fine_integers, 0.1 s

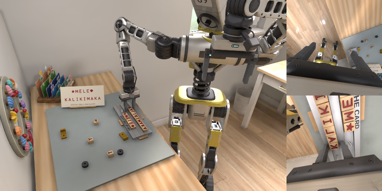R 67 -403 43, 0 0 -100, 58 -82 0, 38. L 442 -14 475, 0 0 -100, 0 -100 0, 110. Base. Camera 1026 -171 766, -83 -13 -54, -16 99 0
6745,-40301,4257,29933,9484,-39,3804,44232,-1374,47501,31414,6,20,11000,0,0,0

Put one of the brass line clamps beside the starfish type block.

6742,-40304,4457,29946,9515,-3,3804,44223,-1356,47516,31412,7,22,11000,-1,2,0
